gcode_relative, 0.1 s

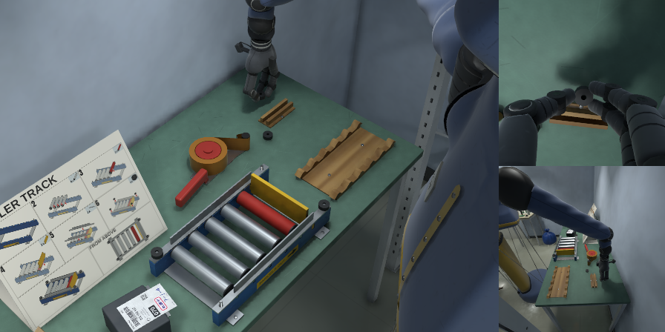R 596 -862 56, 0 -1 -100, -41 -91 1, 19, tips 0 -21 176, 15 20 177, -15 21 178. Base. Camera 296 779 1460, 14 -68 -72, -98 -20 1

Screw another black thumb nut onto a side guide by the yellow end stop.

G91 G1 X-2.2 Y9.7 Z17.8 A-0.1 B-0.2 C0.3 S3.9
